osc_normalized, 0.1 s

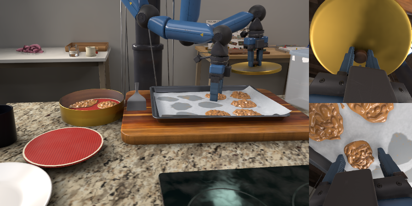R 411 238 46, 0 1 -100, 88 -48 0, 79. L 185 489 116, 3 10 -99, 7 -99 -9, 30. Base. Camera 1324 -80 369, -93 8 -36, 8 100 0

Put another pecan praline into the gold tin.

[0.001, 0.005, -0.002, 0.000, 0.000, 0.000, -0.62, 0.000, 0.000, 0.000, 0.000, 0.000, 0.000, 1.00, 0.000, 0.000, 0.000]
